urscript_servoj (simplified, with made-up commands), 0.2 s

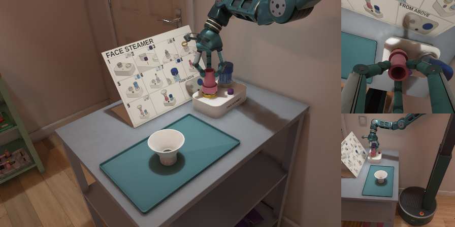R joints -3 39 50 40 -88 91, 581 97 158, 0 0 -100, 2 -100 0, 38, tips 0 -27 152, 24 14 152, -24 14 152. Torso joints 834. Base. Camera -226 585 601, 78 -30 -55, -41 -91 -9
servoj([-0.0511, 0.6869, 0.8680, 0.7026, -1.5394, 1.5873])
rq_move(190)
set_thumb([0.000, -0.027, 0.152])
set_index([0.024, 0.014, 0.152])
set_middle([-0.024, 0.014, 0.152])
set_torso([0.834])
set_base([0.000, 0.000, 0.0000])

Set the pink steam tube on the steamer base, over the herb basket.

servoj([-0.0672, 0.5483, 1.1163, 0.6204, -1.3263, 2.0340])
rq_move(215)
set_thumb([0.000, -0.013, 0.146])
set_index([0.008, 0.004, 0.146])
set_middle([-0.007, 0.003, 0.144])
set_base([0.000, 0.000, 0.0005])
